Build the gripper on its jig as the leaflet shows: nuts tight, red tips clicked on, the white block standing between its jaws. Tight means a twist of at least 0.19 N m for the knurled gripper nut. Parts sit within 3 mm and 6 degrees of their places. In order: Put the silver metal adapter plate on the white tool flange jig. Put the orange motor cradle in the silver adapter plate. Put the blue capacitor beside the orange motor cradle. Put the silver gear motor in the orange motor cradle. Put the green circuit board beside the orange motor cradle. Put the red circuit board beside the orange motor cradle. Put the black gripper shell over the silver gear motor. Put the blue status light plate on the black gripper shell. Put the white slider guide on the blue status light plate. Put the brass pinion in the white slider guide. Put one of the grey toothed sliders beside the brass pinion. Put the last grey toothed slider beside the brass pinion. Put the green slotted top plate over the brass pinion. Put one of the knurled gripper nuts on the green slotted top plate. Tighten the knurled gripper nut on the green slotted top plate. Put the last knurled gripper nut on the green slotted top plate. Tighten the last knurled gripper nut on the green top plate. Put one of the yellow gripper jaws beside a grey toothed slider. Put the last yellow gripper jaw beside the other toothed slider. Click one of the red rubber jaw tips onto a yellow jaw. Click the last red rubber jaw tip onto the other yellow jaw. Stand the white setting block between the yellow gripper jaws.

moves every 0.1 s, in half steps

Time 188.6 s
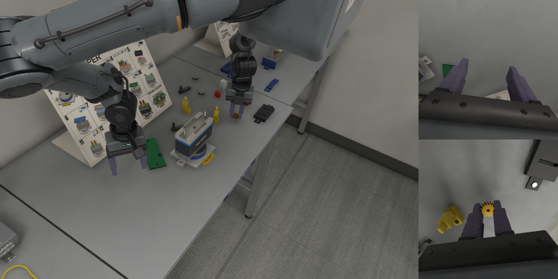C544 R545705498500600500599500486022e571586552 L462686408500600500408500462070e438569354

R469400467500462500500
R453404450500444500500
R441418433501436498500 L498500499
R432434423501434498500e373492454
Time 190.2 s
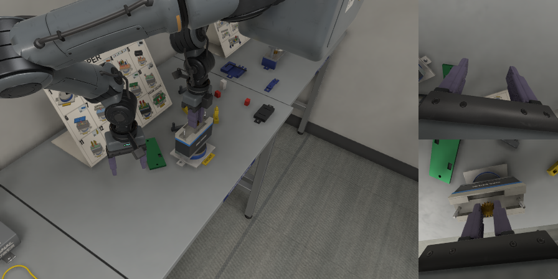C544 R507682455500600500552500585022e519581521 L462687408500600500408500462070e438569354

hold
R500502500
R500504500
R500508500
R500510500
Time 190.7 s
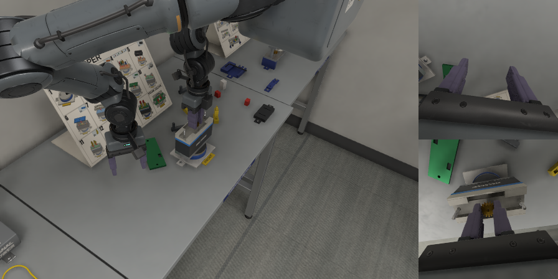C544 R507683455500600500552500585022e519582521 L462687408500600500408500462070e438569354

R500510500
R500510500
R500510500
R500510500
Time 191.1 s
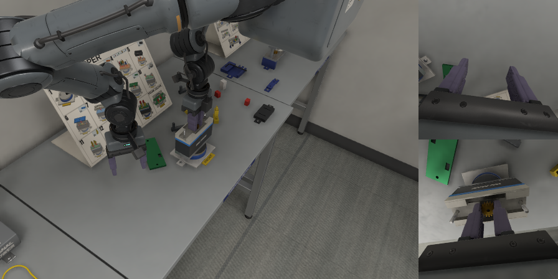C544 R507686455500600500552500585022e520583520 L462687408500600500408500462070e438569354

hold
hold
R500500500500502500513
hold
R500500500500500500500
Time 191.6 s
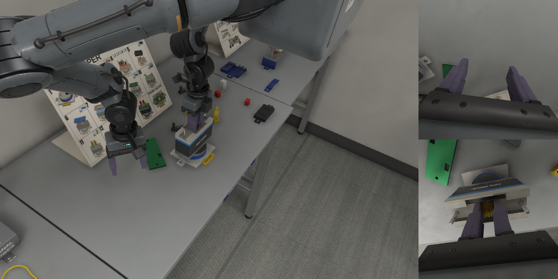C544 R507686455500600500553500585022e520583520 L462687408500600500408500462070e438569354

hold
hold
hold
R500496500
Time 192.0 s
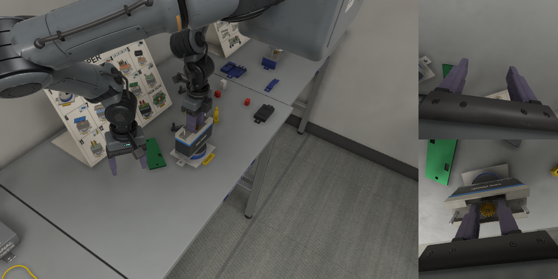C544 R507686455500600500553500585035e520583520 L462687408500600500408500462070e438569354

R499478502
R498456511500502500500
R492448532500512500500
R488454558500526500500
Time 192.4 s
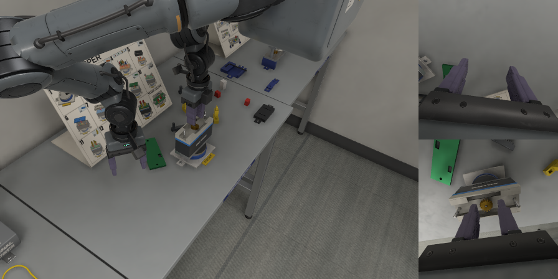C544 R506678458500600500556500583035e520579524 L462687408500600500408500462070e438569354

R482478586500548500500
R481504603500566500500
R480522612500576500500
R478530616500580500500e562498555
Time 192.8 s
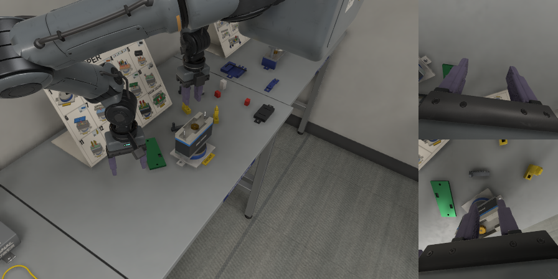C544 R502677480500600500587500549035e532576539 L462687408500600500408500462070e438569354

R476534615500580500500
R476532615500580500500
R479532614500580500500
R479532614500580500500
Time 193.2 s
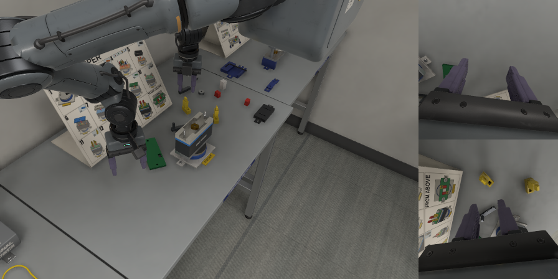C544 R497685505500600500599500489035e544577547 L462686408500600500408500462070e438569354

R477534613500580500500
R477534613500576500500
R478540604502564501500
R483546588502548501500e494516487
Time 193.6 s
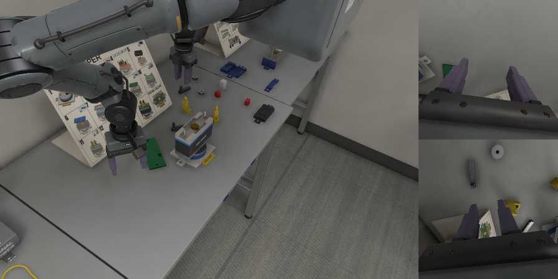C544 R492693530501600500578499437035e550580548 L462687408500600500408500462070e438569354

R488548554500526500500
R494542525502508501500
R499526506
hold
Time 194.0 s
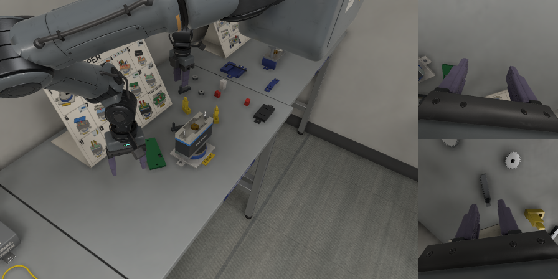C544 R491701538500600500570500428035e547584544 L462687408500600500408500462070e438569354

R500500500500500500500
R500500500
hold
R500504500500500500487
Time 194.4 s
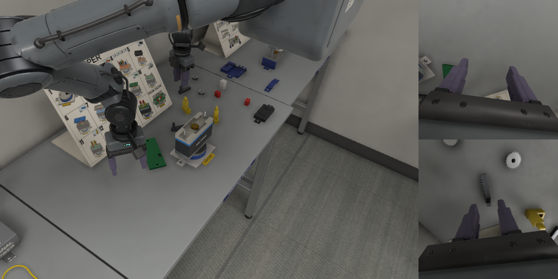C544 R491701538500600500570500428035e547584544 L462687408500600500408500462070e438569354

R500520500500498500500
R501538498
R501540498
R500530500
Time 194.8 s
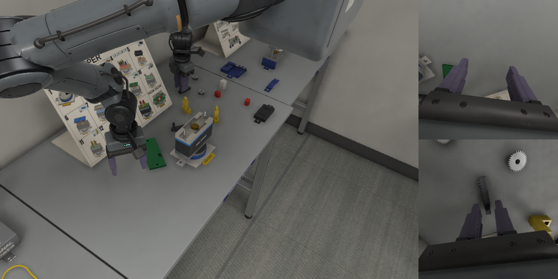C544 R491709538501600500570500429022e545588541 L462687408500600500408500462070e438569354

R499516502
hold
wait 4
R500500500500500500478
hold
